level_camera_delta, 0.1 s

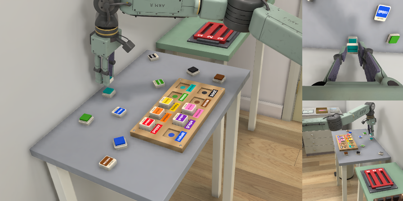R -180 553 935, -16 98 7, -44 0 -90, 32. Camera 624, -5 57 82, 100 8 0

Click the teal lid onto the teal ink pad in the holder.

R500520500500500500491
